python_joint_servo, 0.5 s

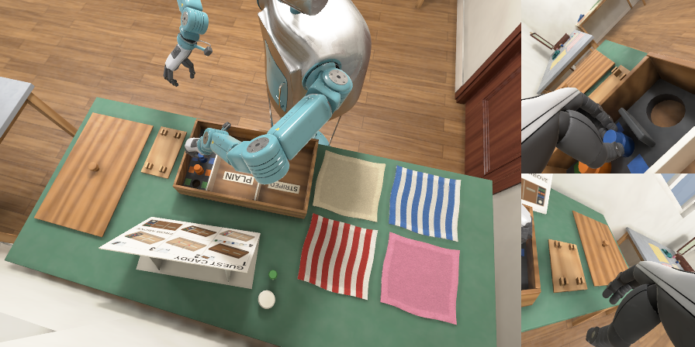R joints 115 43 -104 131 60 -76 88, 455 -130 213, 0 0 -100, 100 9 0, 50, tips 15 15 124, 21 79 126, 4 79 126. L joints -66 146 44 112 44 -27 72, 494 120 75, -1 0 -100, -80 61 0, 15, tips 15 -30 124, 21 -61 125, 4 -61 125. Torso joints 292. Base. Camera 415 665 1063, -10 -36 -93, -93 36 -4
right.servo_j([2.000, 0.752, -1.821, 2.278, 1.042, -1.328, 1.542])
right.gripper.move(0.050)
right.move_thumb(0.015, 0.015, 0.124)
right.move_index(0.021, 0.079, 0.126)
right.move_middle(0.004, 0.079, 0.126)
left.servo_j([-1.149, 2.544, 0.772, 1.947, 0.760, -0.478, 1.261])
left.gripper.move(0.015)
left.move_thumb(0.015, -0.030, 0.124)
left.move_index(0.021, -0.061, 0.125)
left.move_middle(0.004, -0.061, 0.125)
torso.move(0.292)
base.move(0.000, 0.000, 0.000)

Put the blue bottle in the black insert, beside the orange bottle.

left.gripper.move(0.021)
left.move_thumb(0.015, -0.027, 0.124)
left.move_index(0.021, -0.064, 0.125)
left.move_middle(0.004, -0.064, 0.126)
